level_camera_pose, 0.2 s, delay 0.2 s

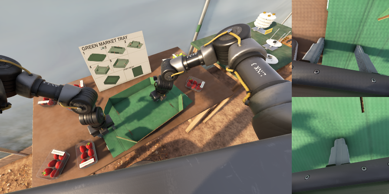R 70 643 437, -12 98 18, 82 -1 57, 0. L -213 645 222, 4 100 3, 81 -4 58, 67. Base. Camera 659, 0 82 58, 100 0 0
R518661359488598518582499557000 L447661305504600503581496558067 B500500500

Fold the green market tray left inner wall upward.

R518664359488598517583500556000 L449654308504600503581495558066
